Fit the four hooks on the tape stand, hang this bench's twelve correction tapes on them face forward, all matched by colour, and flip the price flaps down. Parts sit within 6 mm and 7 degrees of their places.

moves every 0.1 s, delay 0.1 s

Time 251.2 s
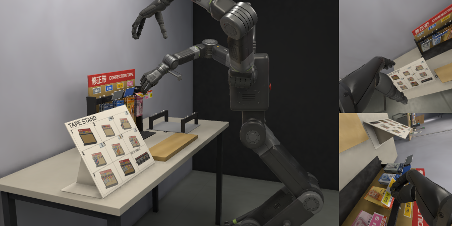C511 R466569741441577526459500409000t515541624i523550625m506550625r490541561l479540555e561512798 L482494613500600500596500474096t515512623i521394624m504394625r487393622l472396602e559483563

R495515503
R496508502
R498504502
R499501501
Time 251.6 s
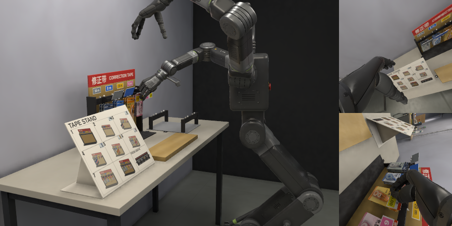C511 R464576741442577526459500409000t515541624i523550625m506550625r490541561l479540555e559515797 L482494613500600500596500474096t515512623i521394624m504394625r487393622l472396602e559482563

hold
hold
hold
R508496492e502495500
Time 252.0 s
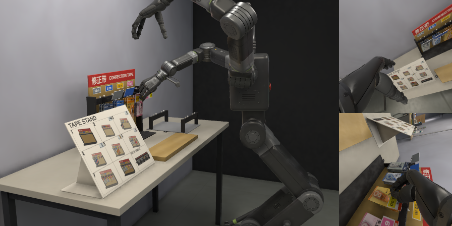C511 R464576741441577526459500409000t515541624i523550625m506550625r490541561l479540555e559515797 L482494613500600501596500474096t515512623i521394624m504394625r487393622l472396602e559482563

R515491482
R509478470
R497468463
R489462459
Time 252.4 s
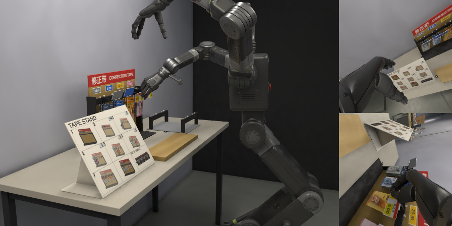C511 R466568731441577526459500409000t515541624i523550625m506550625r490541561l479540555e556511794 L482494613500600500596500474096t515512623i521394624m504394625r487393622l472396602e559482563

R487461460
R483462464e481476469
R477465472
R467474490
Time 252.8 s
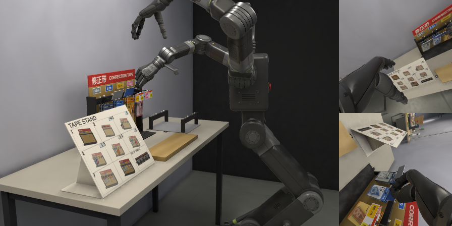C511 R459553716442577527459500409000t515541624i523550625m506550625r490541561l479540555e548502782 L482494613500600500596500474096t515512623i521394624m504394625r487393622l472396602e559482563

R460487508
R471507513
R490522507
R510526497e500503502
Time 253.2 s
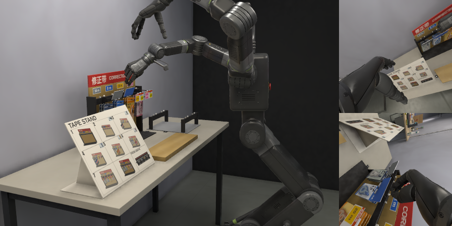C511 R448554718442577526459500409000t515541624i523550625m506550625r490541561l479540555e543506778 L482494613500600500596500474096t515512623i521394624m504394625r487393622l472396602e559482563

R521522492
R521522491
R515528495
R505531500
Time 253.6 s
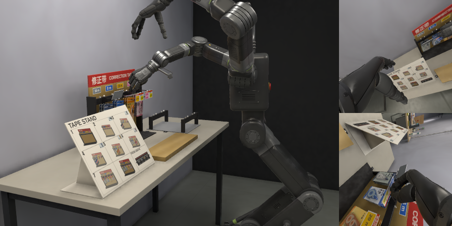C511 R455565715441577527459500409000t515541624i523550625m506550625r490541561l479540555e543508779 L482494613500600501596500474096t515512623i521394624m504394625r487393622l472396602e559482563

R499528503
R495522504
R495516503
R496509503
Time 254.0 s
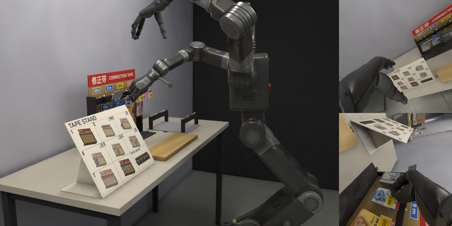C511 R453575716442577526459500409000t515541624i523550625m506550625r490541561l479540555e541514780 L482494613500600500596500474096t515512623i521394624m504394625r487393622l472396602e559482563

R498504502
hold
R500500502
hold
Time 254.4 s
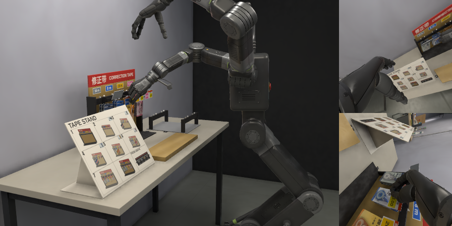C511 R453576716441577526459500409000t515541624i523550625m506550625r490541561l479540555e541515780 L482494613500600501596500474096t515512623i521394624m504394625r487393622l472396602e559482563

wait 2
R508496492e501495499
R514490482e499492495
R509478469e494485484
R498467463
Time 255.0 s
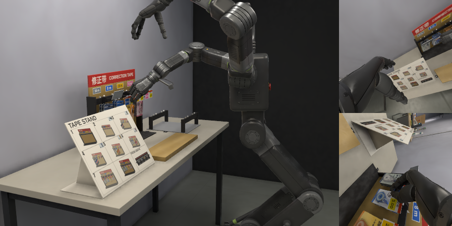C511 R456574711442577526459500409000t515541624i523550625m506550625r490541561l479540555e540512777 L482494613500600500596500474096t515512623i521394624m504394625r487393622l472396602e559483563

R490462460
R487461461
R483461464
R478464471
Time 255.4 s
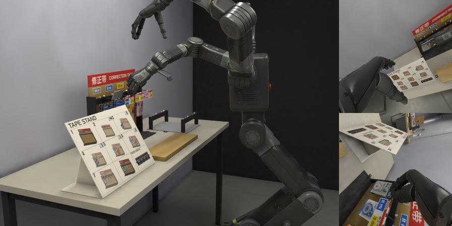C511 R451559695442577527459500409000t515541624i523550625m506550625r490541561l479540555e535505763 L482494613500600501596500474096t515512623i521394624m504394625r487393622l472396602e559482563

R467474490
R460487508e488511479
R471507513
R490521506
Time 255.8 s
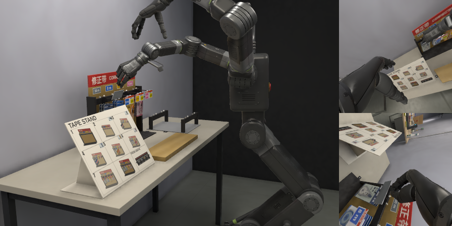C511 R437550692442577527459500409000t515541624i523550625m506550625r490541561l479540555e530508754 L482494613500600500596500474096t515512623i521394624m504394625r487393622l472396602e559482563

R511526497
R521522493
R521523492
R514527495
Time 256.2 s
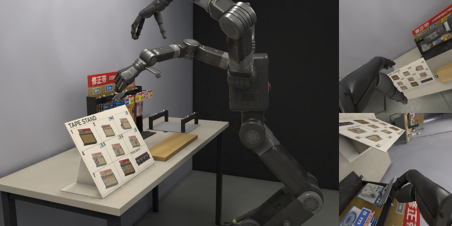C511 R441560690441577526459500409000t515541624i523550625m506550625r490541561l479540555e530509756 L482494613500600500596500474096t515512623i521394624m504394625r487393622l472396602e559482563

R505531499
R499528502e496512498
R496523504
R495515503t501510497i499495498m500496498
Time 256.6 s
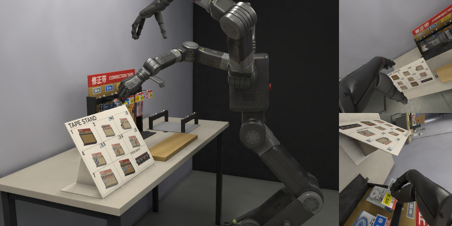C511 R442572690442577526459500409000t515541624i523550625m506550625r490541561l479540555e529514756 L482494613500600501596500474096t515512623i521394624m504394625r487393622l472396602e559482563

R497509502t502516494i498492497m499493496r499500498l500500499
R498504502t502517494m499492496r499500497l500500498
Rt502515494
Rr500501497l500501498
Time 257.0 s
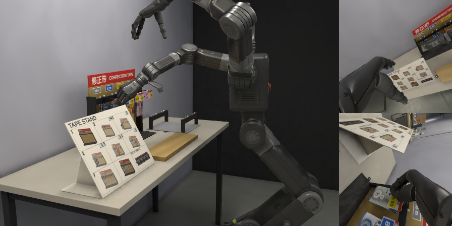C511 R441576690442577526459500409000t515544624i524550625m506549624r490541559l479540554e528516756 L482494613500600501596500474096t515512623i521394624m504394625r487393622l472396602e559482563

Rl500501498
Rt501507498i499496499m500497499r500501497l500501498
Rt500501500i499499500m500499500r500501498l500501498
R507499500t500498500i500502500m500503501r500501500l500500499
R521498496500500501500t500488501i502512502m500513502r500498502l500500502
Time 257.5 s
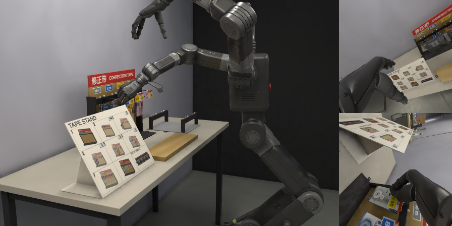C511 R441576690441577526459500409000t515542624i524550626m506549625r490542556l478542551e528516756 L482494613500600500596500474096t515512623i521394624m504394625r487393622l472396602e559482563

R536493498502500504500t501479500i503525501m500524501r500498506l500499505
R546485507504500509500t501475500i502530501m500526500r500498509l501498506
R551479516505500512500t500481500i499520499m500519499
R553477520506500514500i498511498m500510499l500500503
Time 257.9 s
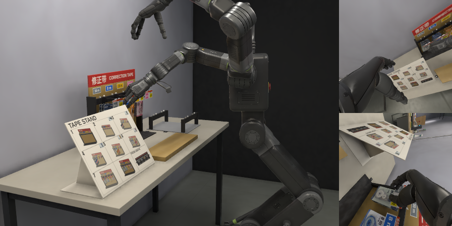C511 R455572691435570529459500409038t516520625i526574627m506574626r490540563l478540556e534513767 L482494613500600501596500474096t515512623i521394624m504394625r487393622l472396602e559482563

R553477522507500514500r500500502l500500502e520489529
R552477522507500514500e520487524
R550478521506501513500e519489522
R550478521506501513500l501499501e519489520
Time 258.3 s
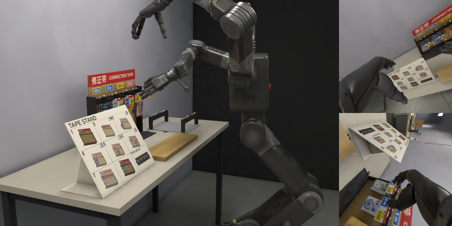C511 R476562699423553534460500409052t515514625i524580626m506580625r490540566l478540558e542509779 L482494613500600501596500474096t515512623i521394624m504394625r487393622l472396602e559482563

R542481519506501512500
R530486515505501509500
R518492509503501505500
R509497505502500502500
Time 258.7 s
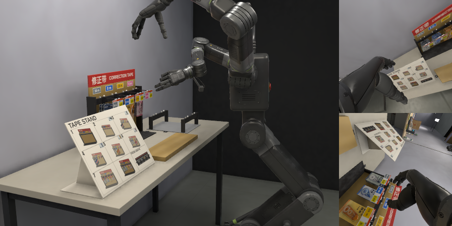C511 R491555706416539537459499409052t515514625i524580626m506580625r490540566l479539559e547507783 L482494613500600501596500474096t515512623i521394624m504394625r487393622l472396602e559482563

R504498503
hold
hold
hold
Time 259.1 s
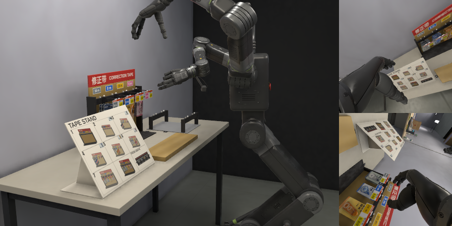C511 R493554706415538538459500409052t515514625i524580626m506580625r490540566l479539559e548506784 L482494613500600501596500474096t515512623i521394624m504394625r487393622l472396602e559482563

hold
hold
R500500501
hold
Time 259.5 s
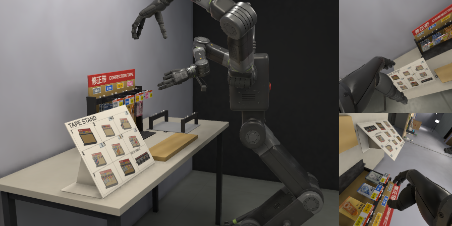C511 R493554706415538538459500409052t515514625i524580626m506580625r490540566l479539559e548506784 L482494613500600501596500474096t515512623i521394624m504394625r487393622l472396602e559482563

hold
hold
hold
hold
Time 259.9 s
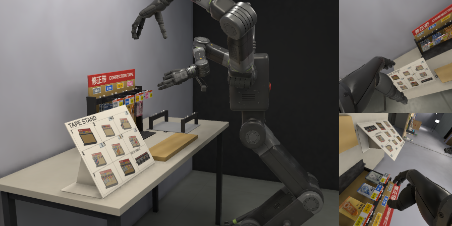C511 R493554706415538538459500409052t515514625i524580626m506580625r490540566l479539559e548506784 L482494613500600501596500474096t515512623i521394624m504394625r487393622l472396602e559482563

done
